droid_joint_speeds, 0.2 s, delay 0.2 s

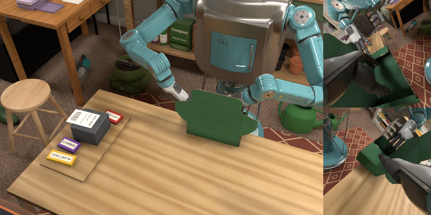R joints 73 35 -58 99 81 -86 -38, 502 -129 812, 2 -22 -98, -5 97 -22, 28, tips 55 104 74, 26 141 100, 4 153 102. L joints 55 35 -45 114 75 -78 -16, 450 78 809, -10 -6 -99, -25 97 -3, 75, tips 16 -2 125, 21 -92 125, 4 -92 125. Torso joints 187. Base. Camera 1398 247 1728, -66 -32 -68, -42 91 -2

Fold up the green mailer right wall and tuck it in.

[0.00, 0.00, 0.00, 0.00, 0.00, 0.00, 0.00, 0.71, 0.000, 0.000, 0.000, 0.000, 0.000, 0.000, 0.008, -0.004, 0.003, -0.11, 0.07, 0.16, 0.27, 0.00, -0.02, 0.82, 0.22, 0.000, 0.000, 0.000, 0.000, 0.000, 0.000, 0.000, 0.000, 0.000, 0.000, 0.000, 0.000, 0.00]
